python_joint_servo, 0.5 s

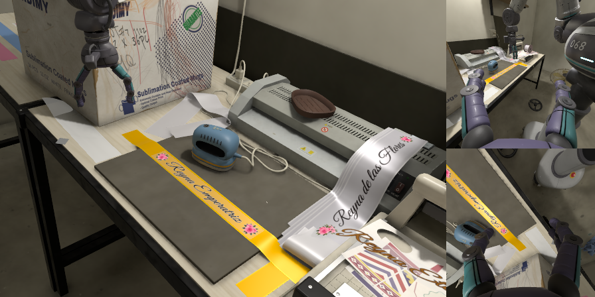R joints 151 -8 -26 125 23 -35 -141, 255 -277 214, -5 -8 -100, -19 98 -7, 69, tips 0 -40 97, 8 40 97, -8 40 97. L joints 126 37 22 99 39 -75 -45, 307 84 295, -26 -96 -7, -97 26 -2, 83, tips 0 50 96, 8 -49 97, -8 -49 97. Torso joints 331. Camera -348 -469 534, 83 -2 -55, 4 -99 10
right.servo_j([2.643, -0.133, -0.455, 2.186, 0.404, -0.608, -2.456])
right.gripper.move(0.069)
right.move_thumb(0.000, -0.040, 0.097)
right.move_index(0.008, 0.040, 0.097)
right.move_middle(-0.008, 0.040, 0.097)
left.servo_j([2.196, 0.641, 0.382, 1.721, 0.688, -1.309, -0.781])
left.gripper.move(0.083)
left.move_thumb(0.000, 0.050, 0.096)
left.move_index(0.008, -0.049, 0.097)
left.move_middle(-0.008, -0.049, 0.097)
torso.move(0.331)

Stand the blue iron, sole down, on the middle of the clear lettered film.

right.servo_j([2.336, -0.006, -0.563, 1.675, 0.147, -0.726, -2.680])
right.gripper.move(0.035)
right.move_thumb(0.000, -0.016, 0.095)
right.move_index(0.008, 0.020, 0.097)
right.move_middle(-0.008, 0.020, 0.097)
left.servo_j([2.197, 0.641, 0.382, 1.721, 0.688, -1.309, -0.781])
